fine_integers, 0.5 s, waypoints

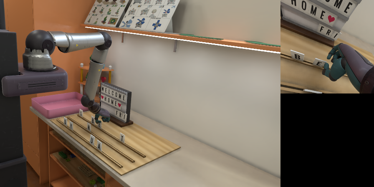R 492 172 61, 11 23 -97, 99 -9 9, 6, tips 18 32 107, 18 62 108, 7 44 74, -10 41 65, -22 39 59. Base. Camera -298 -1041 696, 64 71 -28, 75 -65 8
49204,17188,6097,-22247,-20524,-3581,581,1755,3228,10668,1792,6236,10795,652,4381,7422,-984,4070,6547,-2156,3929,5947,0,0,0

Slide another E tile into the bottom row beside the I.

49206,17683,4771,-22250,-20521,-3596,0,1755,3628,10668,1892,5736,10795,650,4390,7441,-987,4063,6506,-2129,3928,5922,5,-12,-2
